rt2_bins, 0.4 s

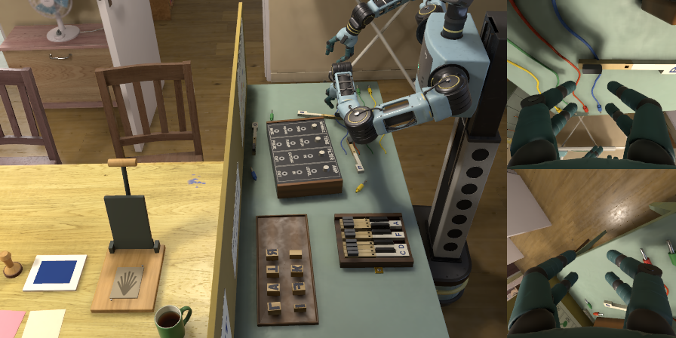R 400 -397 131, 44 -11 -89, -78 44 -44, 42, tips 19 -29 131, 19 29 131, -19 29 131, -19 -29 131. L 377 -140 70, -4 -43 -90, 100 -9 0, 42, tips 19 29 130, 19 -29 131, -19 -29 131, -19 29 131. Base. Camera 464 1571 1264, 12 -73 -67, -99 -12 -4

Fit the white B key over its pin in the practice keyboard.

0 128 128 128 128 128 128 160 128 128 128 128 128 128 128 128 128 128 128 128 129 128 110 128 128 128 158 128 128 128 128 128 128 128 128 128 128 128 128 128 128 128
